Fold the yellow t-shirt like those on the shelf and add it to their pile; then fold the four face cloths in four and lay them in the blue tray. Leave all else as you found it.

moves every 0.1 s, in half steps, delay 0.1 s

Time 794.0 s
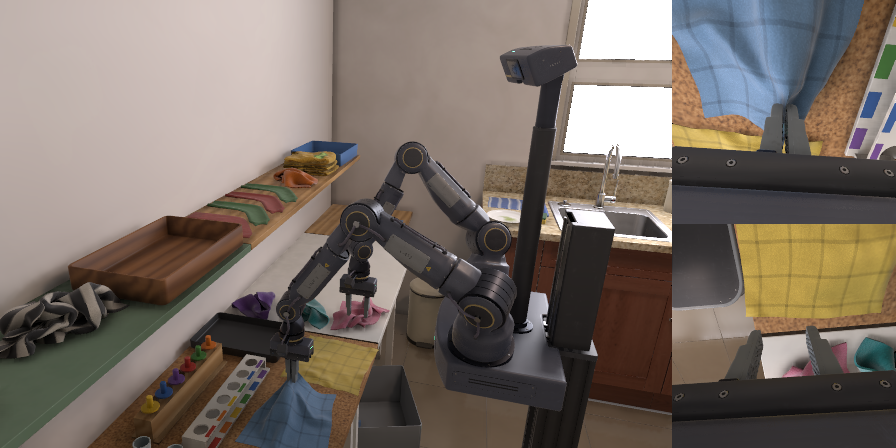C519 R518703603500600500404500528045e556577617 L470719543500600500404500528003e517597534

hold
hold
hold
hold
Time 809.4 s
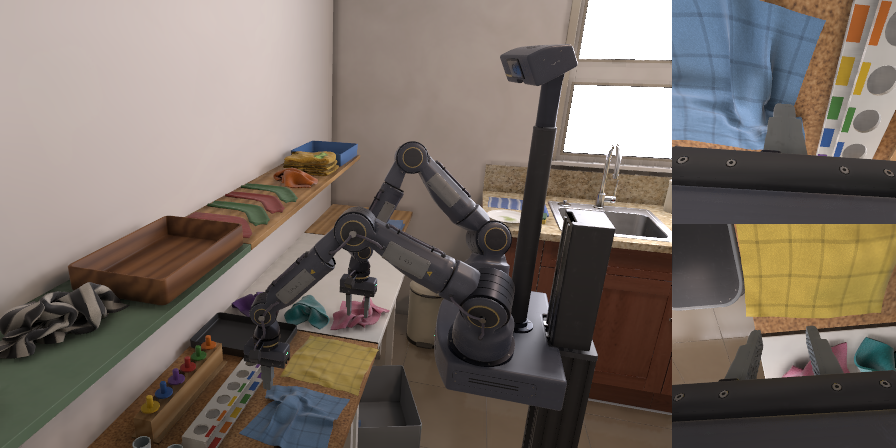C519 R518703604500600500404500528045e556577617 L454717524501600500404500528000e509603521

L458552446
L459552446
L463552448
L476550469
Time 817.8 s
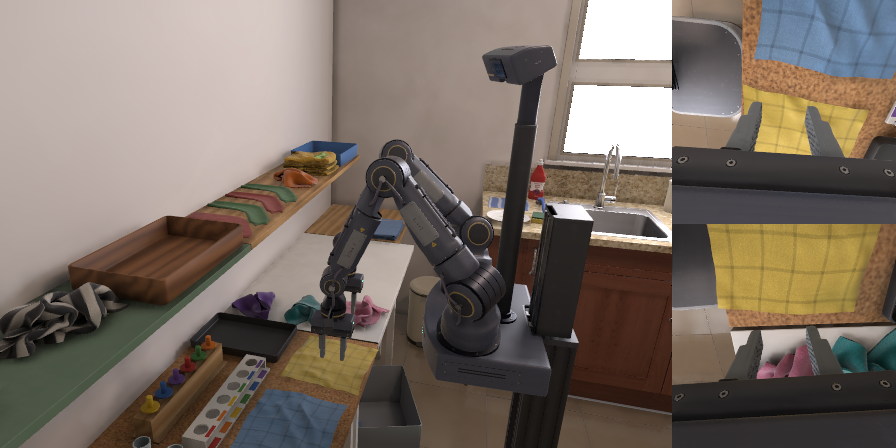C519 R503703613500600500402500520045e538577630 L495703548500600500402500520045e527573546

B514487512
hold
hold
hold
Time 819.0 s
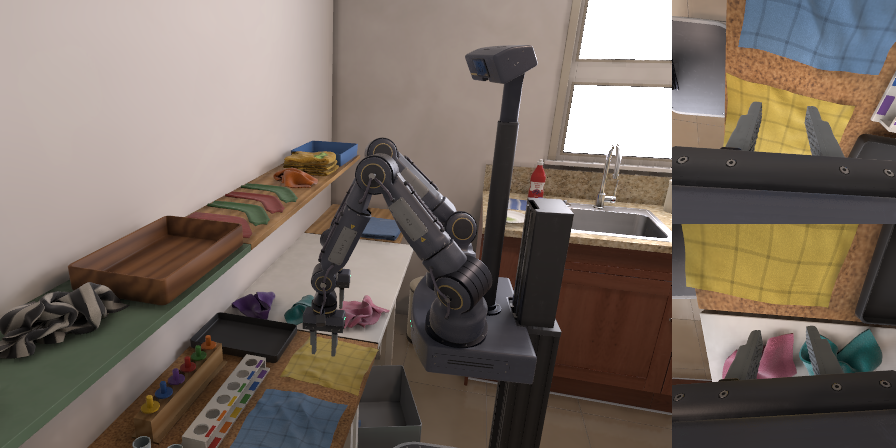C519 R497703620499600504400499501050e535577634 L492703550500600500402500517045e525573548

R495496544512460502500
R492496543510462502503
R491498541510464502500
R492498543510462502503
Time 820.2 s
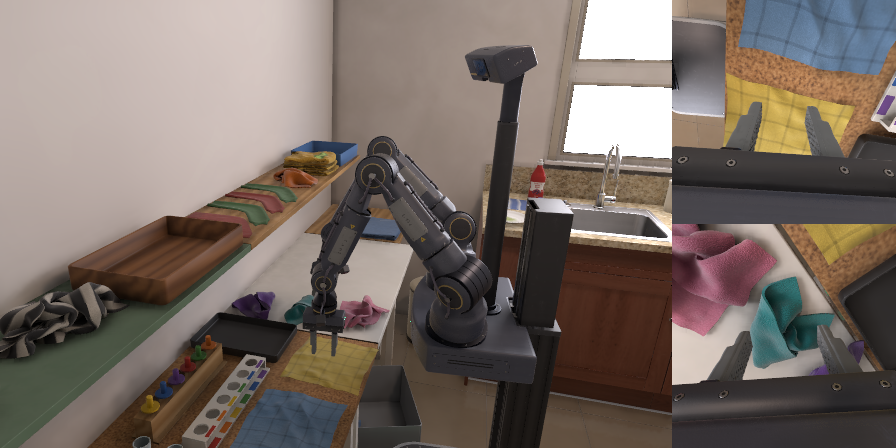C519 R487702643481597516430498428068e536577643 L492703550500600500402500517045e525573548

R473500524506464508500
R473500524506464508505
R473500523506464508500
R471500523507462510500
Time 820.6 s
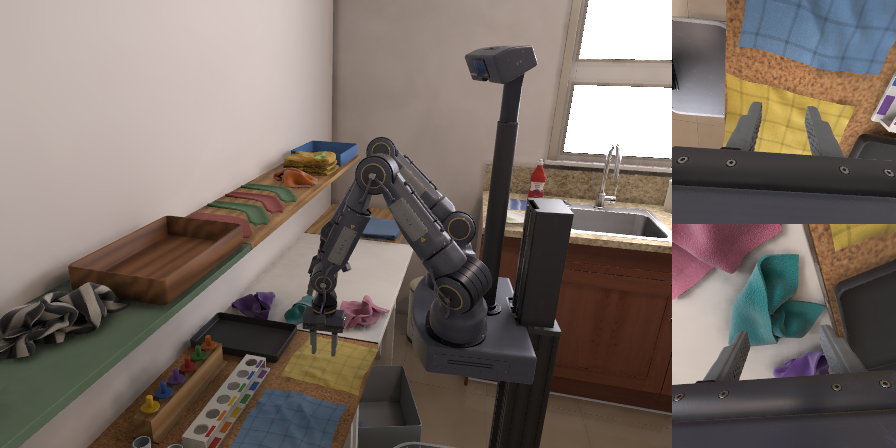C519 R482703647473595514448498415073e537579647 L492703550500600500402500517045e525573548

R473502523506464508500
R477500523508466508500
R485498515504478505500
R495498504502492504503
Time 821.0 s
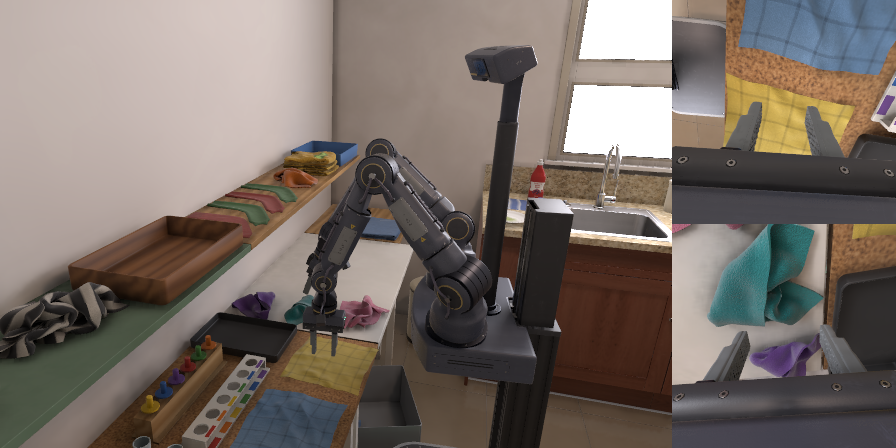C519 R476703652464593511472500404073e537581652 L492703550500600500402500517045e525573548

hold
R503498497500500500500
hold
hold
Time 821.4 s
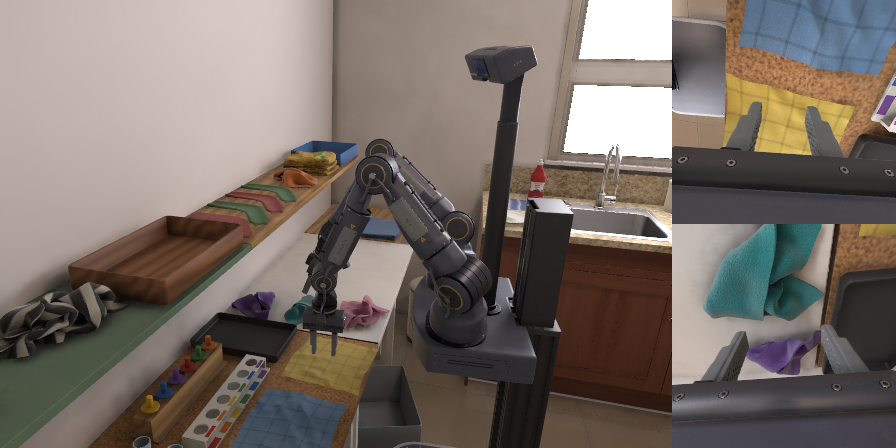C519 R476703652464593510472500404076e537581652 L492703550500600500402500517045e525573548

hold
hold
R467518494502500506494
R432536488504500509489
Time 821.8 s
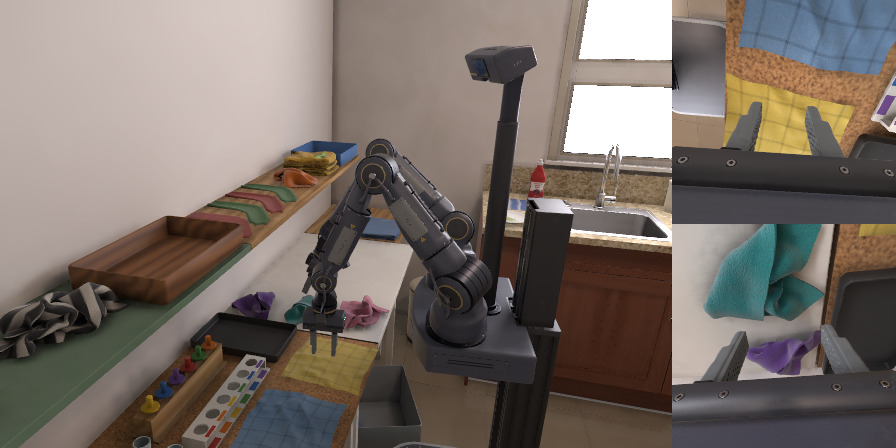C519 R474704652463592511472500404076e535582650 L492703550500600500402500517045e525573548

R412546483503500512500
R411542486504500514486
R414540487504500514500
R418538485504500514500e455566465
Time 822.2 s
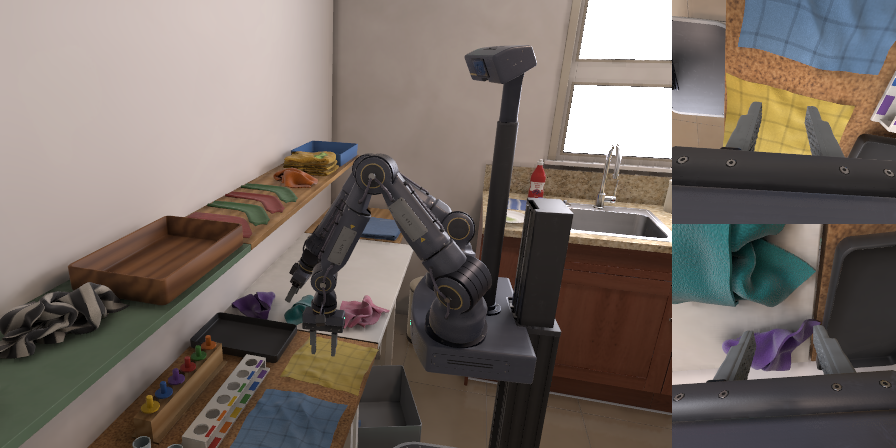C519 R454715649455588513472500404060e523595641 L492703550500600500402500517045e525573548

R449524492
hold
R498498501501500502500
hold
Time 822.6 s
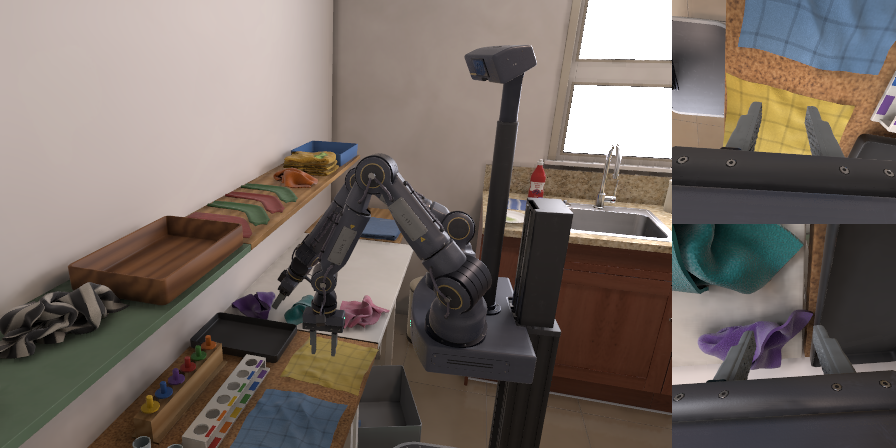C519 R449717648452587514472500404060e520600639 L492703550500600500402500517045e525573548

hold
R469510504499486498490e501538563
R436520508499472498480e505580618
R416526518498466496500
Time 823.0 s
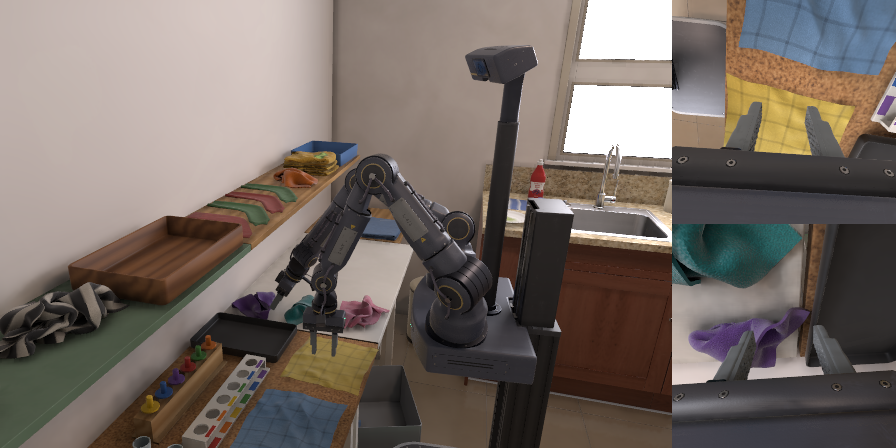C519 R440720649452587508485500401060e520607650 L492703550500600500402500517045e525573548

R416522518498466496500
R447514514499476498500
hold
hold
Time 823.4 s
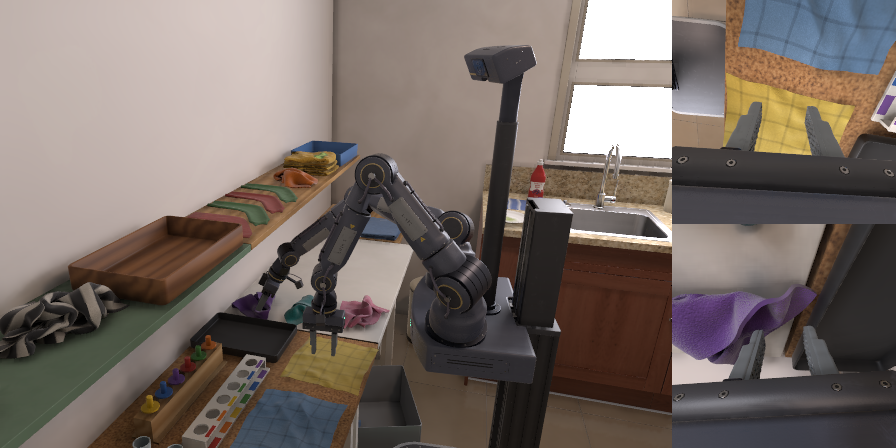C519 R431722651453588501498500400040e521624662 L492703550500600500402500517045e525573548

R502498499500500500500
hold
hold
hold
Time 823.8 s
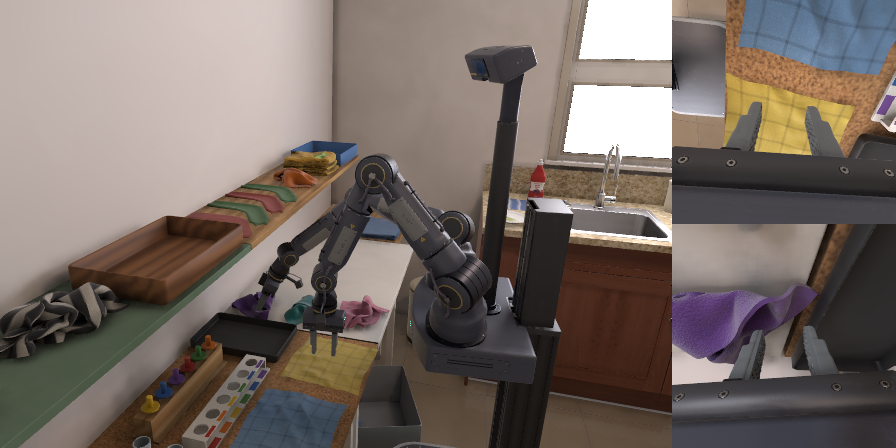C519 R431723652453588501498500400040e521625663 L492703550500600500402500517045e525573548

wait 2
R500508500
R498522501
R498530501
R497530499
R499530498
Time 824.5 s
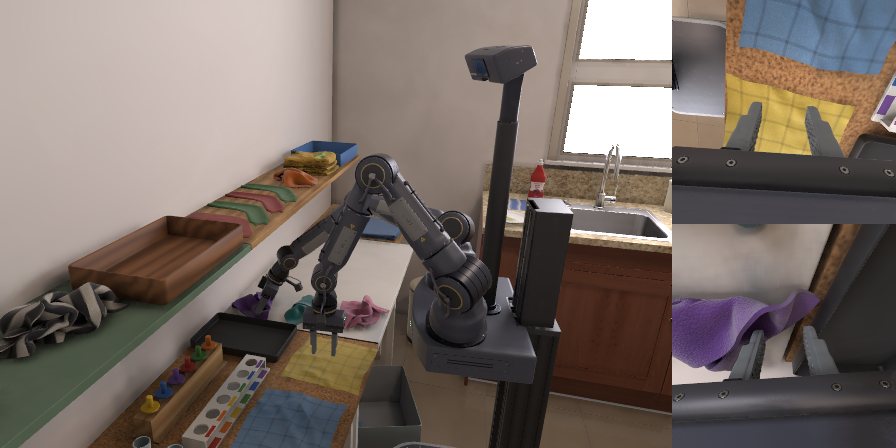C519 R430727652453588501498500400040e520630662 L492703550500600500402500517045e525573548

R502530499
R502522499
R502510499
R502504499
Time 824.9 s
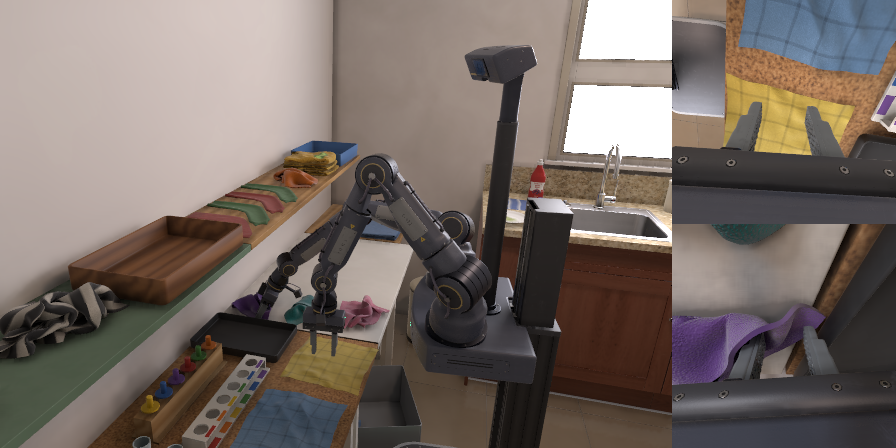C519 R430733652453588501498500400040e520634661 L492703550500600500402500517045e525573548

R502504499
hold
hold
hold
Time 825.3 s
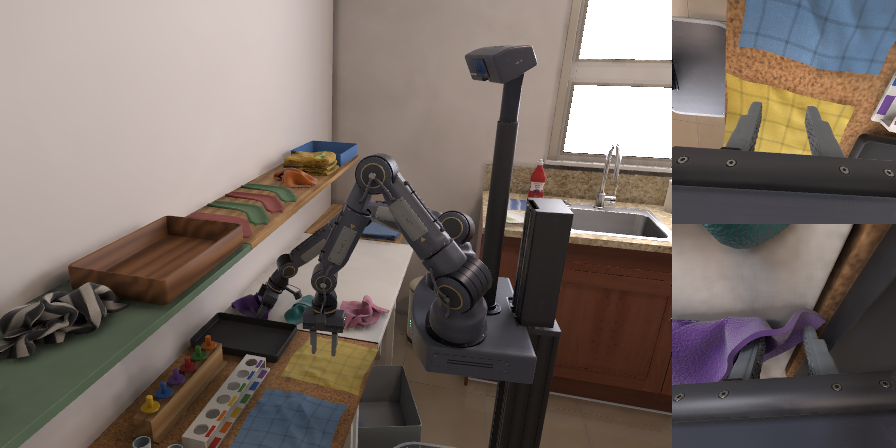C519 R430734652453588501498500400040e520634661 L492703550500600500402500517045e525573548

R502502499
hold
hold
hold
R502502499500500500495
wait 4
R504502498
R504502498500500500497
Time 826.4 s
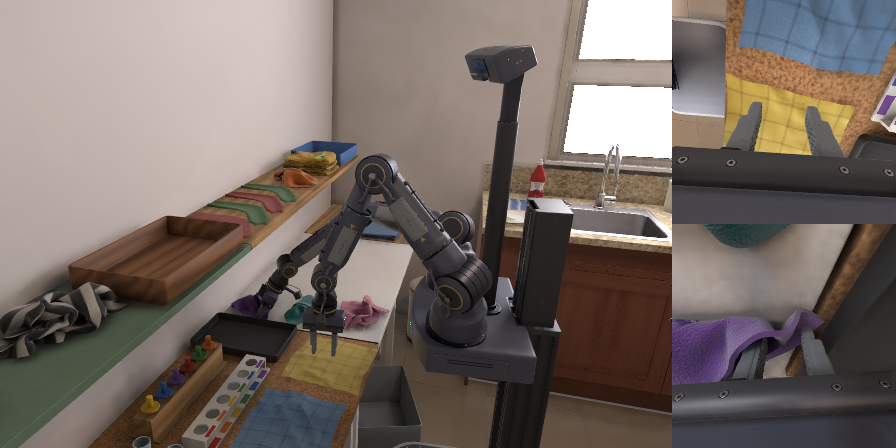C519 R430734652453588501498500400035e520634661 L492703550500600500402500517045e525573548

R504502498500500500497
hold
hold
R504502498500500500495
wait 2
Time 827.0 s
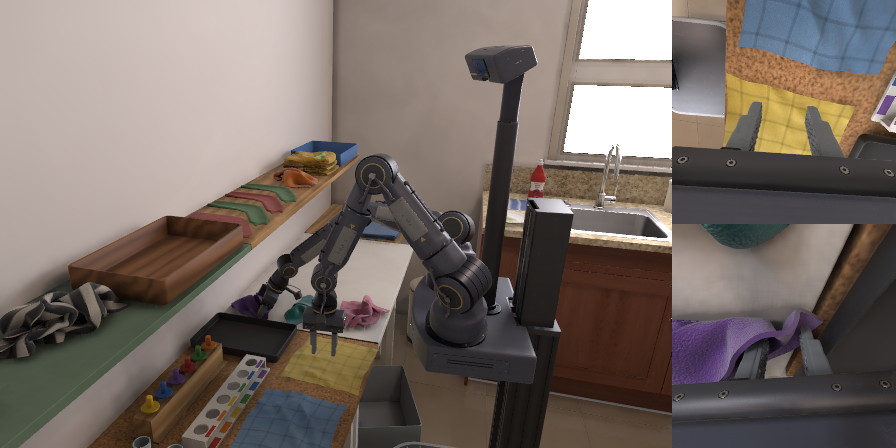C519 R430733652452588501498500400030e520634661 L492703550500600500402500517045e525573548

hold
hold
hold
R504502498501500497496
hold
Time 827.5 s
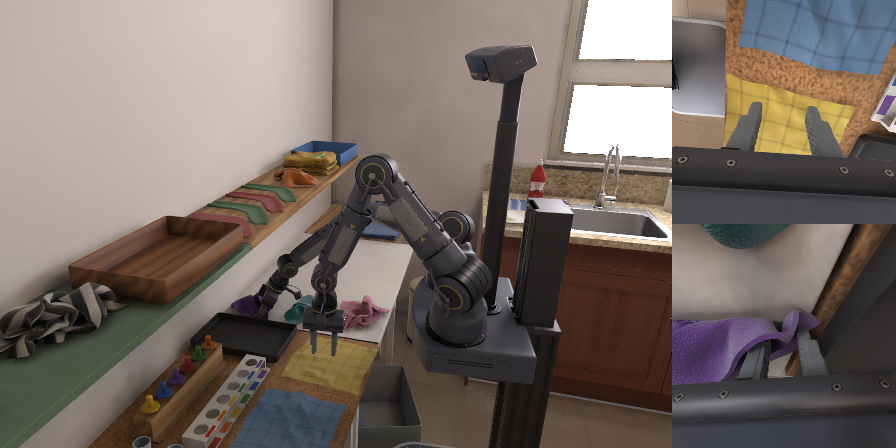C519 R430734652453588501498500400023e520634661 L492703550500600500402500517045e525573548

hold
hold
R504502498500500500496
hold
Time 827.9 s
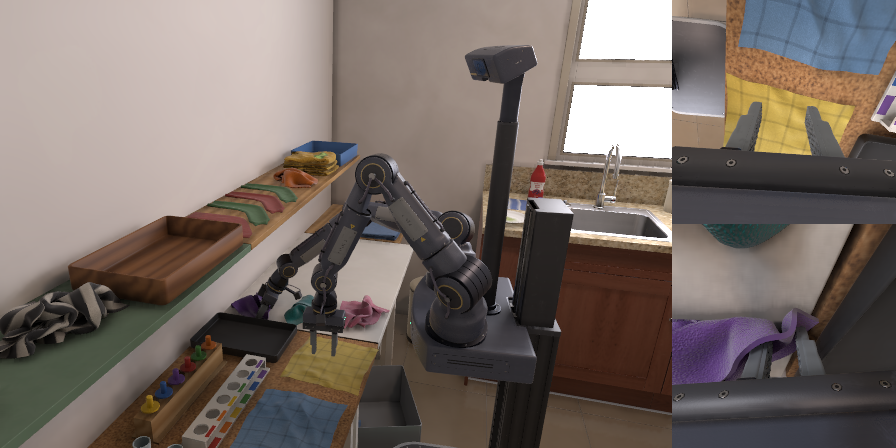C519 R430734652453588501498500400020e519634660 L492703550500600500402500517045e525573548

hold
hold
R504502498500500500495
hold
hold
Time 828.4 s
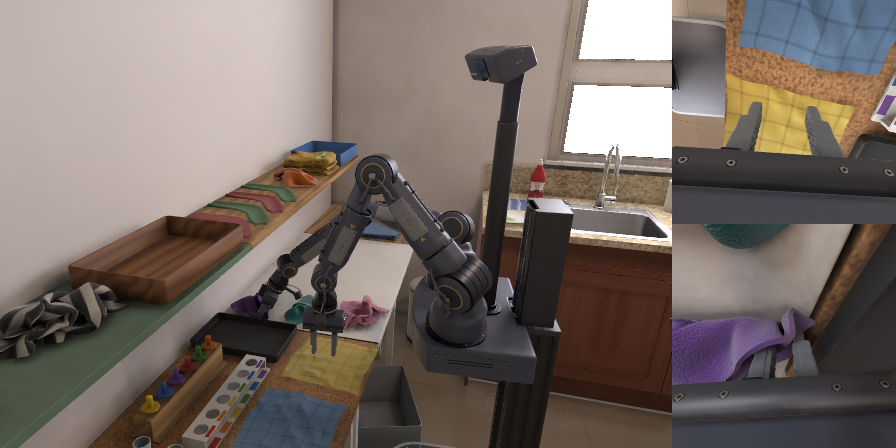C519 R430734652453588501498500400015e519634660 L492703550500600500402500517045e525573548

hold
R502502499499500498496
hold
R504502498500500500500
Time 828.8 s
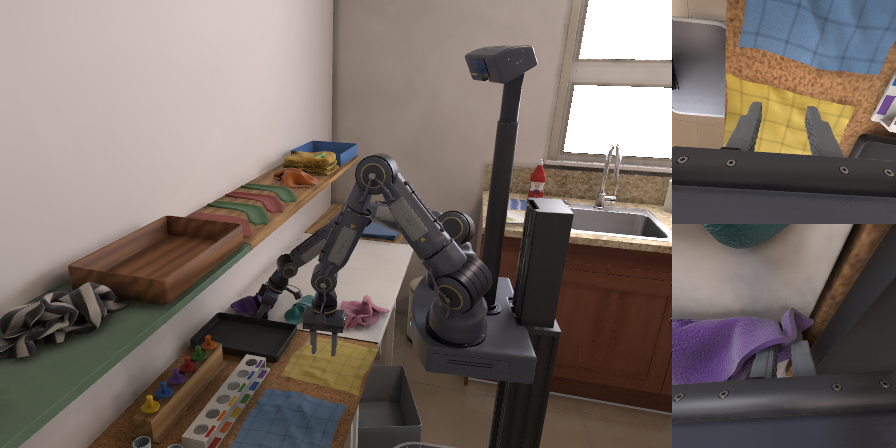C519 R430734652453588501498500400012e520635661 L492703550500600500402500517045e525573548

R504502498
R504502498500500500494
R504502498500500500494
hold
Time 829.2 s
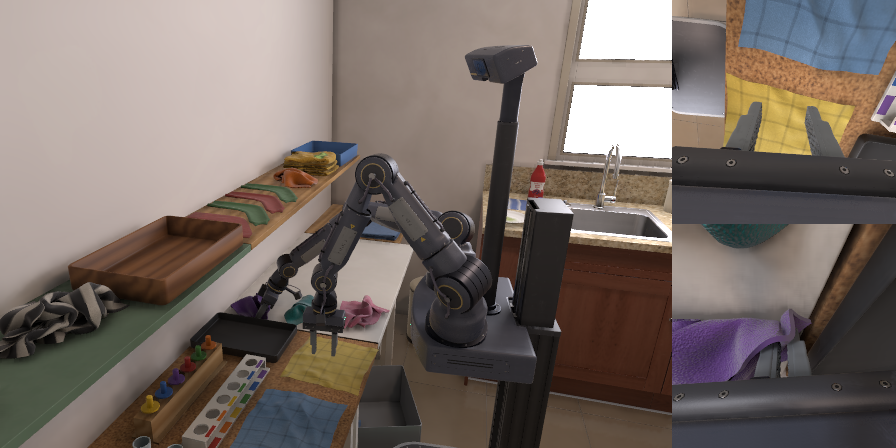C519 R430734652452588501498500400007e520634661 L492703550500600500402500517045e525573548

hold
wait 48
R508486499500500500500
R511468500500500504500
R512454502501500506500
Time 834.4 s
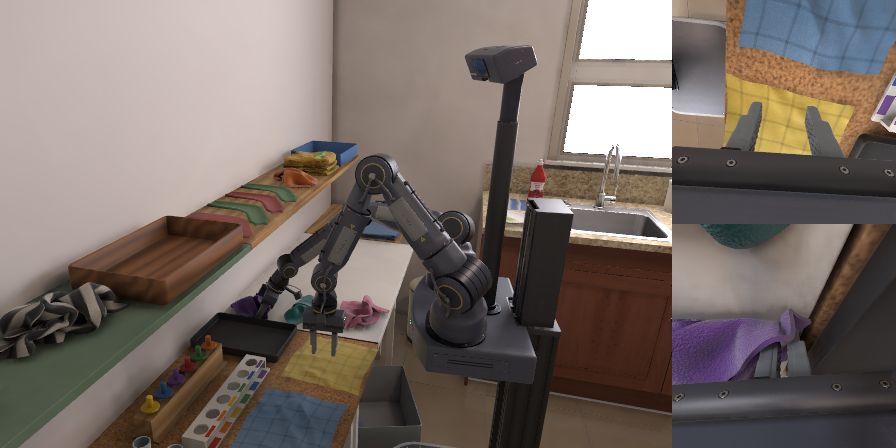C519 R431731652452587501498500400007e520630661 L492703550500600500402500517045e525573548

R513452499501500506500
R513452499501500506500
R511456500501500506500
R509472501
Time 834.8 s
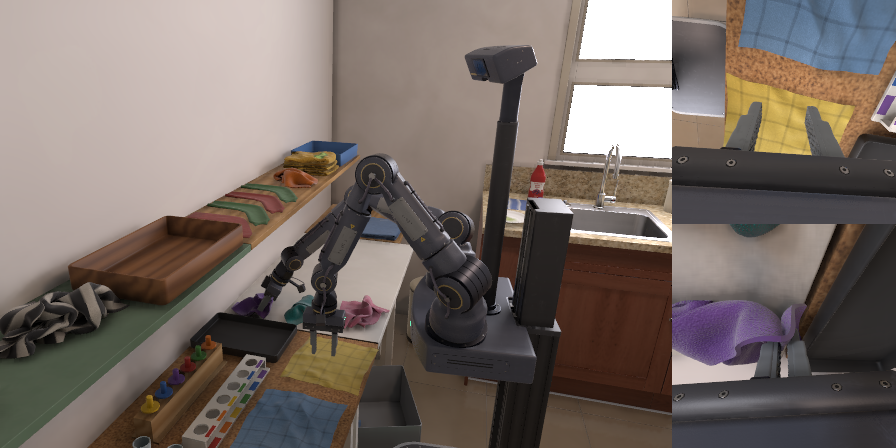C519 R433722652448585501498500400007e522619661 L492703550500600500402500517045e525573548

R504488498
hold
hold
hold
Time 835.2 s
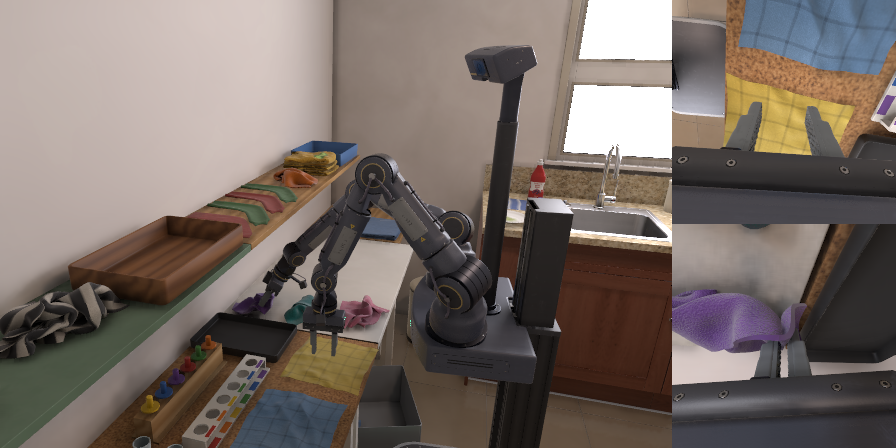C519 R433721652447585501498500400007e522618661 L492703550500600500402500517045e525573548

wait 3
R519486533501506502500 L506492515506500499500
R535476568500512504500e525466528 L510484528514500498500
R545468590501516506500e532458534 L513480536516500497500
R545470585500516504500 L511480537516500497500
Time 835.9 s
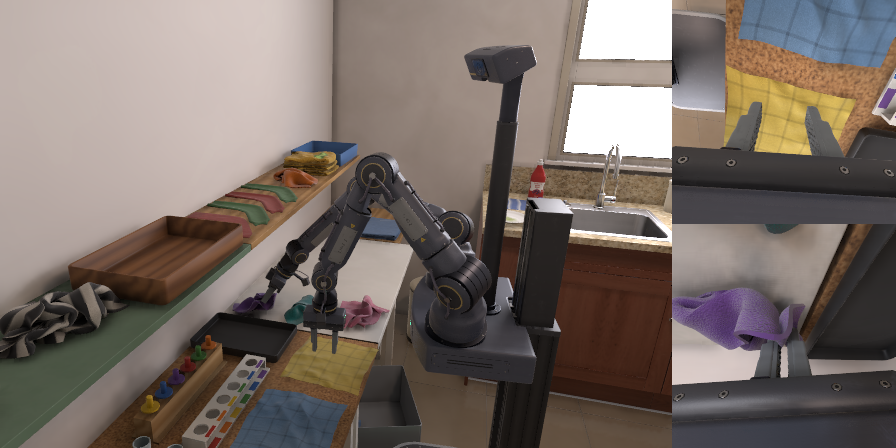C519 R437718661446584504492500400007e526612666 L493701554501600506402500517045e525571544

R544468588500516504500 L510480539518500497500
R546470587502516504500 L511480537518500497500
R548476577501516502500 L513480536518500497500
R554480570500514500500 L513480536518500497497
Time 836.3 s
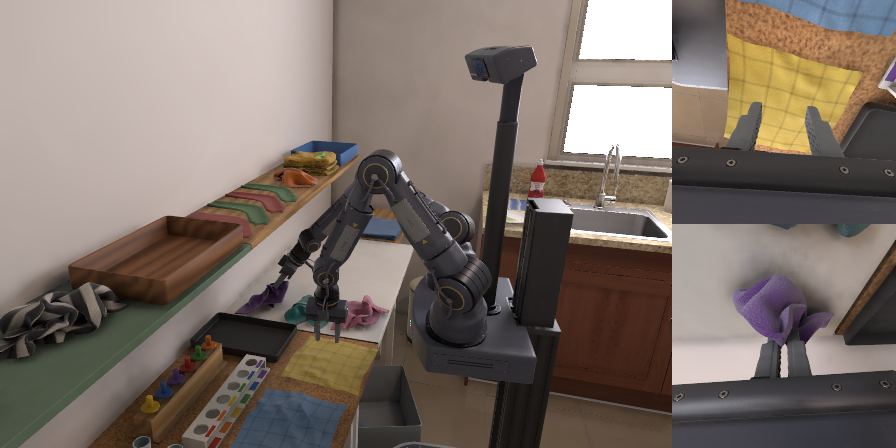C519 R446712679444582511481500402007e532604670 L495697562503598518402500518045e526569537

R557484567499512498500 L513480536518500497500
R554484566499512498500 L511480537516500497500
R553484564501512497500 L511480537516500497500
R555482563501512497500 L512480534516502497500
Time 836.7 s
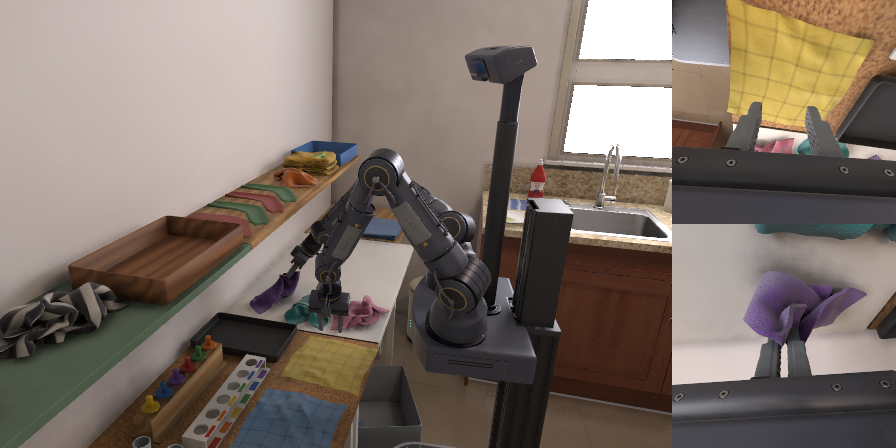C519 R457709693446583515473500404007e540600677 L497693570505595529402500517042e526568532

R556482565499514498500 L512478534518500497500
R557480563498512496500 L513478536518500497500
R562468539498506494500 L511478537518500497500
R568454512498500490500 L510480535516500497500e495502483
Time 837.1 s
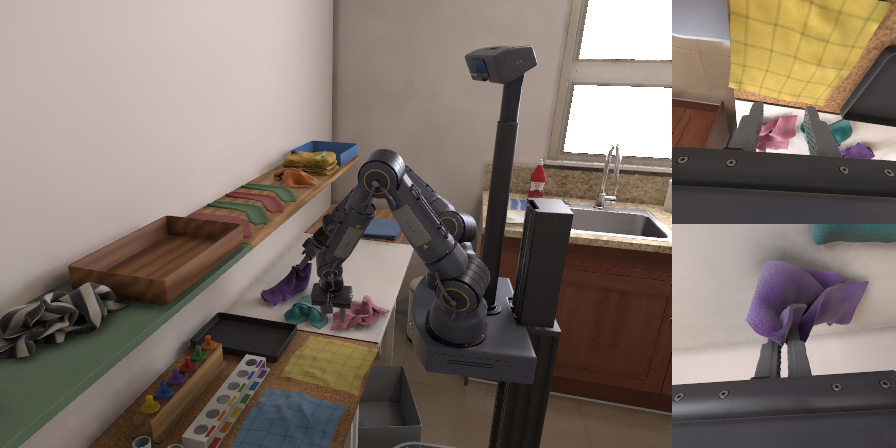C519 R470704707450584519465500406007e551596684 L500689578508590542402500518042e525568526

R575444498497496488500e581462526 L512478534518500497500e494504485
R575444496496494486500e582466524 L512480534518500497500e492506482
R575446498495494487500 L513478536518500497500
R575444496495496487500 L510478535516500497500
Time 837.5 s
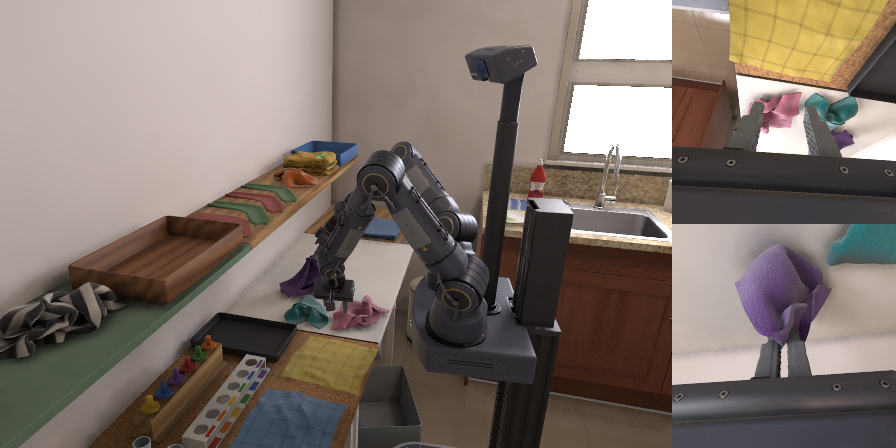C519 R485693707457589515468500405007e568588688 L502685586510585553402500518042e524569523

R575444496495496489500 L506480530518502497500
R572446495497494488500 L501484523521502498500
R575444496496494486500 L500486520522502495500
R571444494496496486500 L500484520520502496500
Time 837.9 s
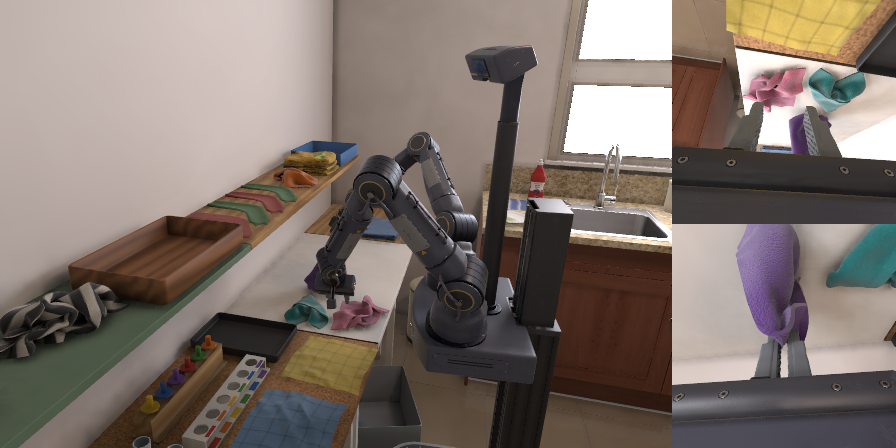C519 R498684706463592512471501404007e581579685 L503682591512578562402500519042e521572517

R558434477496496484500 L499482522520504496500
R539426459495494483500 L500484520520504496500
R526420448495494483500 L499484518520502496500
R527420445495494483500 L499484518520502496500
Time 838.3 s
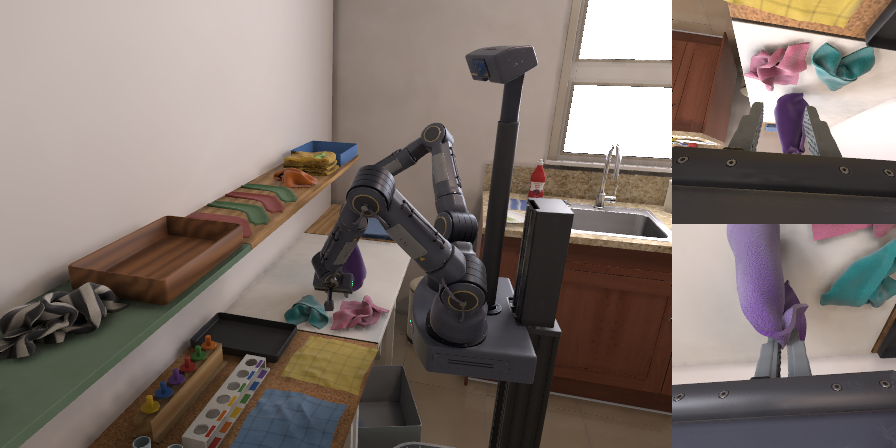C519 R509668700475596507475501403007e589570677 L502678596516567573402501521042e517577512

R527418445495494483500 L500484520520502496500
R527418447497494482500 L500484522520502496500
R527418447497494482500 L498484520520502496500
R524422444495494483500 L500484520520504496500
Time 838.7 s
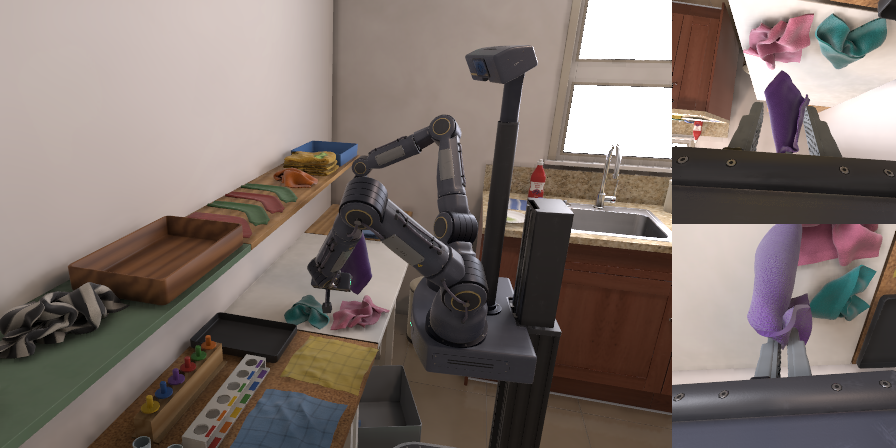C519 R515651689487599504479501402007e592563667 L502675601519555581403501523042e512583508

R512428436496494484500 L500484520520504496500
R498432425497492488500 L500482520522502495500
R492436421499494492500e499496492 L500482520520502496500
R491440419499494492500 L499484518518502497500e482528494
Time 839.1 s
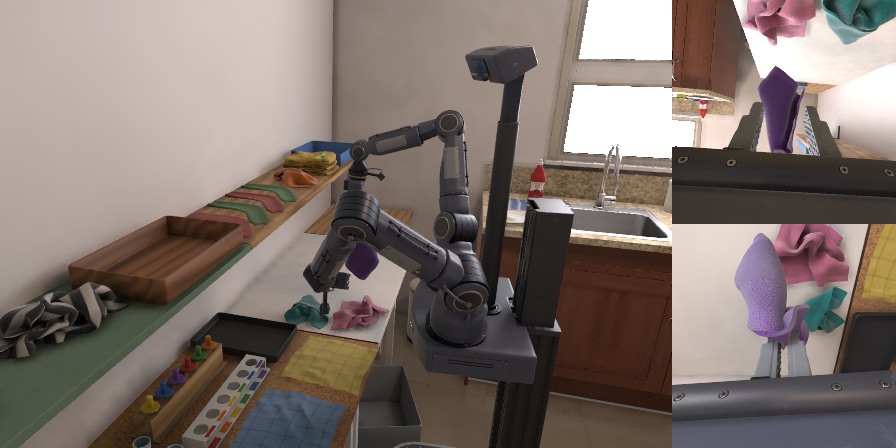C519 R515637674495600501483500401007e594560662 L501672605523543587403500525042e509589504

R492438421499494492500 L501490513513502499500e488518498
R493442427499494492500 L502496504
R496462450
R500486480
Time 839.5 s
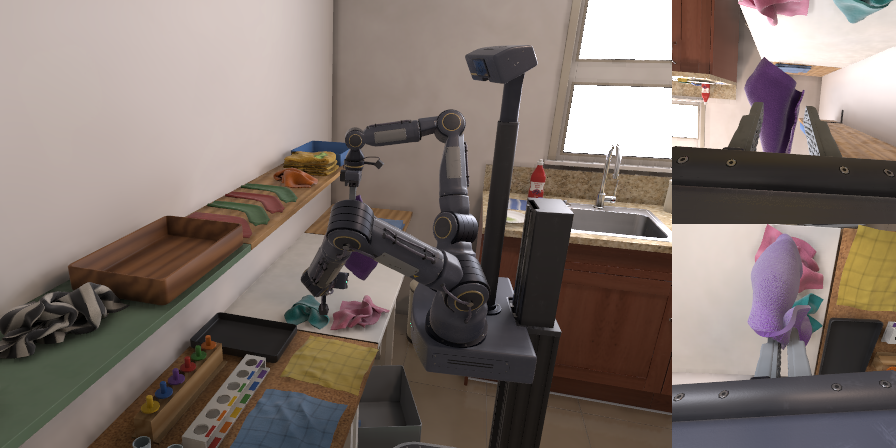C519 R513627660500600501487501401007e592560662 L501671607524538590403500526042e507591504

hold
hold
hold
hold
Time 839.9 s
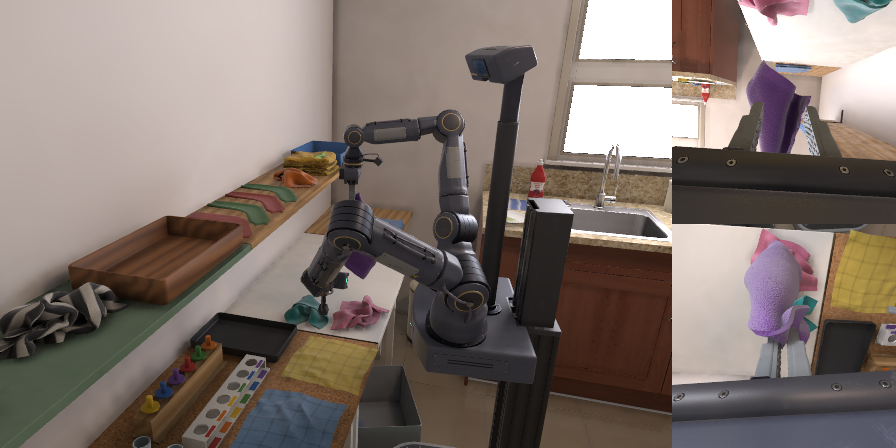C519 R513627660500600500487500401007e592560662 L501671607524538589403500526042e507591504

L503498497
hold
R502498499500498500500
L502500499
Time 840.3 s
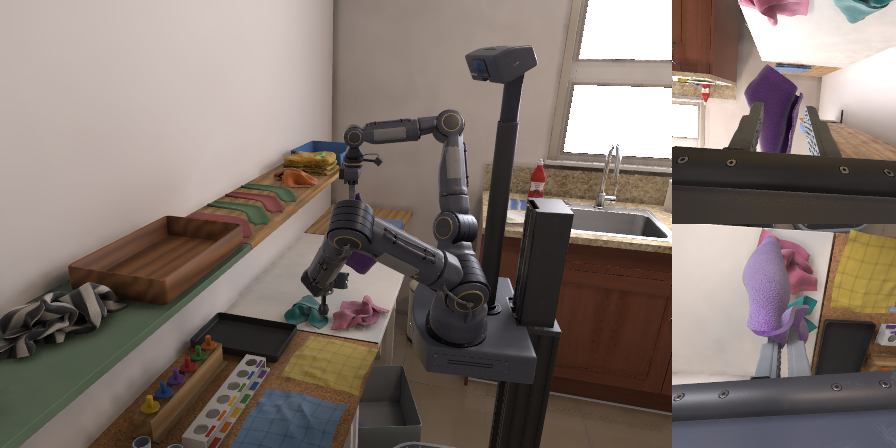C519 R513627660500600500487500401007e592560662 L501670606524538589403500526042e507591504

hold
hold
hold
hold
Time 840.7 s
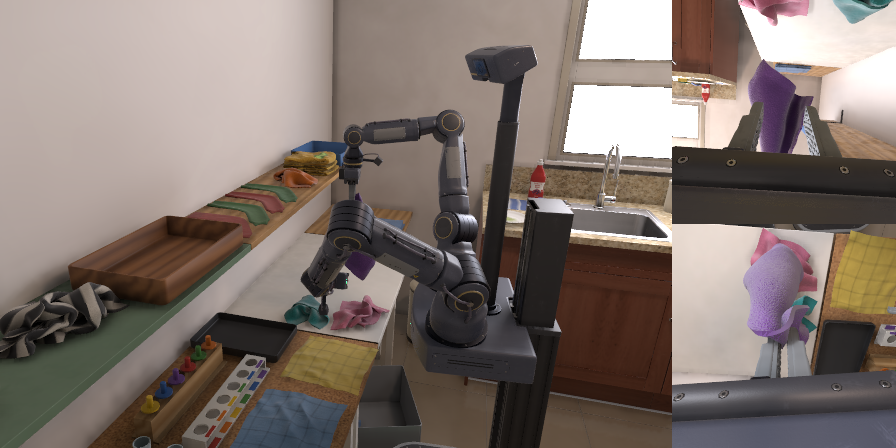C519 R513627660500600500487500401007e591560662 L501671606524538589403500526042e507591504

hold
hold
hold
hold
